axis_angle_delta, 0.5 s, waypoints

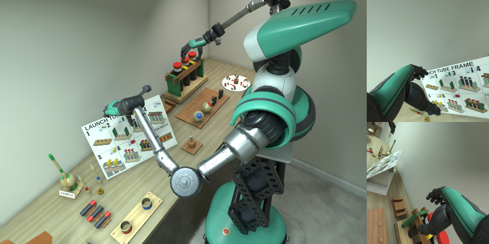R 475 -384 328, 30 15 -94, 82 47 33, 71, tips 13 4 124, 22 89 126, 3 90 126, -13 90 121, -28 91 109. L 581 196 353, 19 -15 -97, -96 20 -21, 93, tips 15 7 124, 21 -100 125, 4 -101 125, -12 -101 122, -28 -101 104. Base. Camera 13 796 1057, 30 -65 -70, -93 -36 -6

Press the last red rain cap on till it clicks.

right position: -1.8 3.3 2.7; rotation: -0.93 0.29 -0.23 17.2; gripper: 7.0; thumb: 0.1 0.0 0.0; index: 0.0 0.0 0.0; middle: 0.0 -0.1 0.0; ring: 0.0 0.0 0.0; little: 0.0 0.1 0.0
left position: 0.1 0.1 -0.1; rotation: 0.70 0.70 0.14 0.5; thumb: 0.0 0.0 0.0; index: 0.0 -0.1 0.0; middle: 0.0 -0.1 0.0; ring: 0.0 0.0 0.0; little: 0.0 0.0 0.0
base: 0.0 0.0 0.0
